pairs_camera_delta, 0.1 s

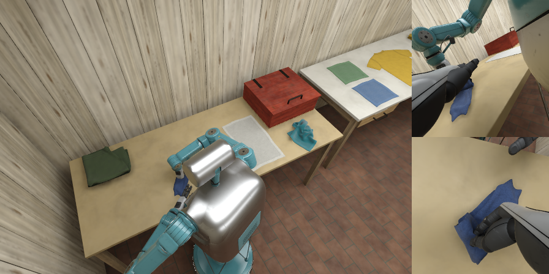R -146 217 1676, 17 -17 97, -9 98 19, 1, tips 16 36 125, 21 52 126, 1 51 125. L -100 404 1526, 42 25 88, -10 97 -23, 29, tips 56 -104 74, 27 -144 96, 4 -153 102. Base. Camera 2299, -4 -62 -78

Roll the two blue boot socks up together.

R: position x=-4 y=+21 z=-3 rotation rx=+4.5 ry=-1.5 rz=-2.9 grip=-1 thumb thumb_x=+4 thumb_y=+40 thumb_z=-22 index index_x=-2 index_y=-26 index_z=-14 middle middle_x=+4 middle_y=-13 middle_z=-7 | L: position x=+0 y=+0 z=+0 grip=-1 thumb thumb_x=-1 thumb_y=+0 thumb_z=+0 index index_x=+0 index_y=+0 index_z=+0 middle middle_x=+0 middle_y=+0 middle_z=+0 | base forward=+0 left=+0 turn_left=+0.0
